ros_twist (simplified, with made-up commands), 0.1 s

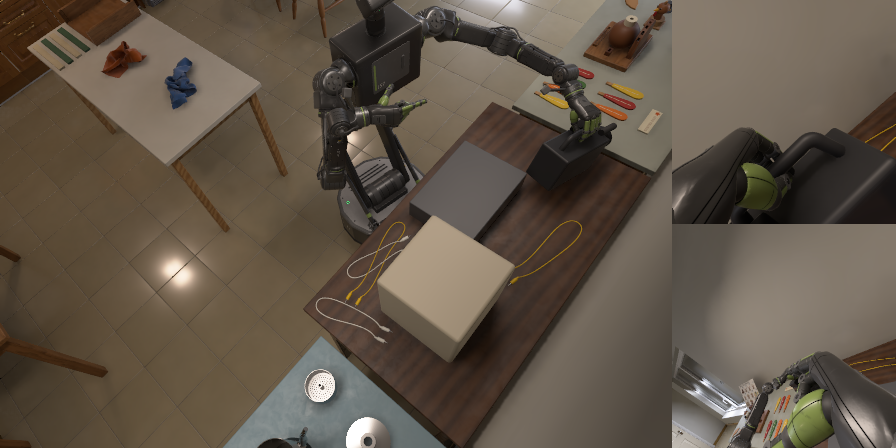R 330 -109 530, -26 96 -9, 96 27 2, 72, tips 15 -12 123, 15 106 124, 6 44 75, -10 40 67, -21 39 60. L 649 392 222, 43 -25 -87, -88 9 -46, 0, tips 17 -50 120, 22 -56 124, 5 -43 121, -12 -46 120, -27 -58 108. Base. Camera 1073 -720 1501, -46 17 -87, 56 81 -14

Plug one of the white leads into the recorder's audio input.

right_twist: {linear: {x: 0.000, y: 0.000, z: 0.000}, angular: {x: 0.00, y: 0.00, z: 0.00}}
right_gripper: {position: 0.072}
right_thumb: {thumb_x: 0.000, thumb_y: 0.000, thumb_z: 0.000}
right_index: {index_x: 0.000, index_y: 0.000, index_z: 0.000}
right_middle: {middle_x: 0.000, middle_y: 0.000, middle_z: 0.000}
right_ring: {ring_x: 0.000, ring_y: 0.000, ring_z: 0.000}
right_little: {little_x: 0.000, little_y: 0.000, little_z: 0.000}
left_twist: {linear: {x: 0.000, y: 0.000, z: 0.000}, angular: {x: 0.00, y: 0.00, z: 0.00}}
left_gripper: {position: 0.000}
left_thumb: {thumb_x: 0.000, thumb_y: 0.000, thumb_z: 0.000}
left_index: {index_x: 0.000, index_y: 0.000, index_z: 0.000}
left_middle: {middle_x: 0.000, middle_y: 0.000, middle_z: 0.000}
left_ring: {ring_x: 0.000, ring_y: 0.000, ring_z: 0.000}
left_little: {little_x: 0.000, little_y: 0.000, little_z: 0.000}
cmd_vel: {linear: {x: 0.000, y: 0.000}, angular: {z: 0.00}}
